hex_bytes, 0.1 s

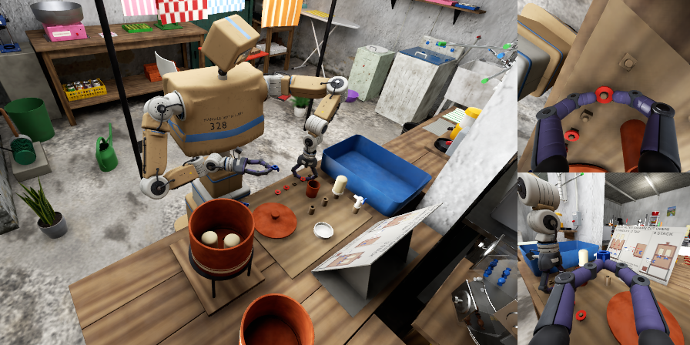R 104 715 861, 98 -10 -17, -18 -1 -98, 0, tips 0 -7 146, 0 7 146. L 294 891 1008, 0 100 0, 96 0 -27, 21, tips 0 20 130, 0 -17 130. Base. Camera 907, 6 65 76, 100 -9 0

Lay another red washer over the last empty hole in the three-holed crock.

800800800800800800FFF8008008008008008007FC8037E4800800800F46800800800800800800800800800
